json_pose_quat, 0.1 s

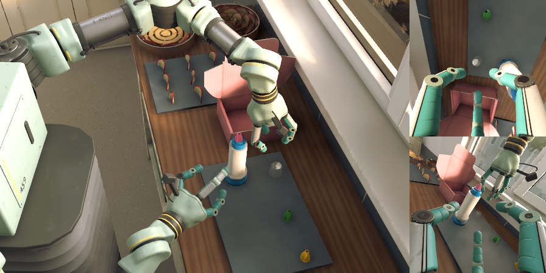R 486 90 909, 57 82 -6, 82 -57 0, 76, tips 0 -46 147, 40 23 147, -39 23 147. L 627 213 919, 20 0 -98, -64 -76 -13, 51, tips 0 33 147, 29 -17 147, -29 -16 147. Base. Camera 474 -612 1839, -1 67 -74, 100 2 1
{"right": {"position": [0.486, 0.090, 0.909], "rotation": [0.316, -0.645, -0.338, -0.607], "gripper": 0.076, "thumb": [0.000, -0.046, 0.147], "index": [0.040, 0.023, 0.147], "middle": [-0.039, 0.023, 0.147]}, "left": {"position": [0.627, 0.213, 0.919], "rotation": [0.036, -0.933, 0.346, -0.093], "gripper": 0.051, "thumb": [0.000, 0.033, 0.147], "index": [0.029, -0.017, 0.147], "middle": [-0.029, -0.016, 0.147]}, "base": [0.000, 0.000, 0.000]}

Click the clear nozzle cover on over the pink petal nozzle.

{"right": {"middle": [-0.040, 0.023, 0.147]}, "left": {"position": [0.642, 0.216, 0.869], "rotation": [0.029, -0.962, 0.243, -0.118], "gripper": 0.050, "index": [0.028, -0.017, 0.147], "middle": [-0.030, -0.016, 0.147]}}
